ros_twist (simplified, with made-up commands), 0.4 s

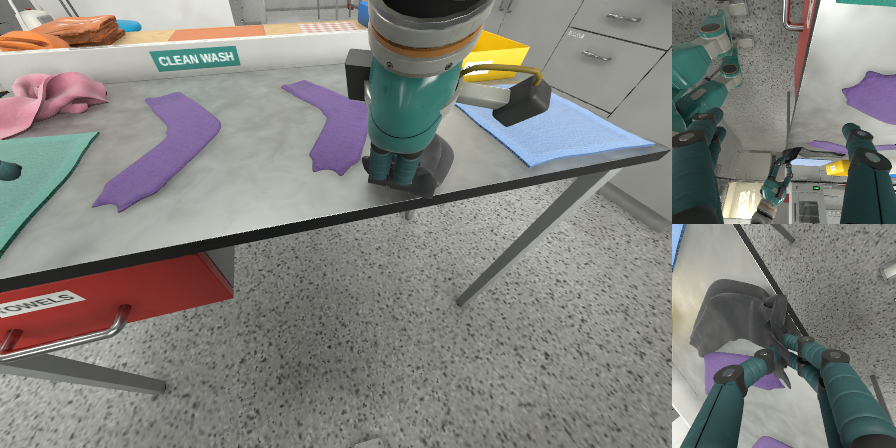R 387 -146 866, 36 -24 -90, -75 50 -43, 0, tips 0 -8 147, 12 5 148, -12 6 149. L 362 240 902, 0 -58 -81, 100 0 0, 126, tips 0 75 145, 12 -74 147, -12 -74 147. Base. Head -15 50. Camera 183 -20 1034, 62 -17 -77, -26 -97 0

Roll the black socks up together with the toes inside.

right_twist: {linear: {x: 0.016, y: -0.028, z: 0.046}, angular: {x: 0.35, y: 0.51, z: 0.00}}
right_gripper: {position: 0.000}
right_thumb: {thumb_x: 0.000, thumb_y: 0.000, thumb_z: 0.000}
right_index: {index_x: 0.000, index_y: 0.000, index_z: 0.000}
right_middle: {middle_x: 0.000, middle_y: 0.000, middle_z: 0.000}
left_twist: {linear: {x: 0.000, y: 0.000, z: 0.000}, angular: {x: 0.00, y: 0.00, z: 0.00}}
left_gripper: {position: 0.126}
left_thumb: {thumb_x: 0.000, thumb_y: 0.000, thumb_z: 0.000}
left_index: {index_x: 0.000, index_y: 0.000, index_z: 0.000}
left_middle: {middle_x: 0.000, middle_y: 0.000, middle_z: 0.000}
cmd_vel: {linear: {x: 0.000, y: 0.000}, angular: {z: 0.000}}
head: {pan: 0.00, tilt: 0.00}
